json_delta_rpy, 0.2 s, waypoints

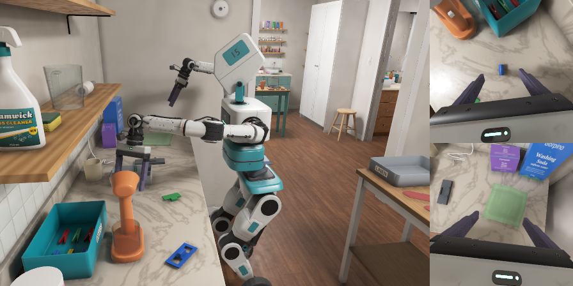R 410 -360 250, 45 0 -89, 0 -100 0, 128. L 624 389 80, 17 28 -95, 88 -48 1, 100. Base. Camera 511 1524 666, -19 -92 -34, -98 19 2

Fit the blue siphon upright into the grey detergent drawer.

{"right": {"position": {"x": -0.3, "y": -0.2, "z": 0.2}}, "left": {"position": {"x": 7.6, "y": 8.8, "z": -21.5}, "rotation": {"roll": 1.0, "pitch": 0.2, "yaw": -3.2}}}
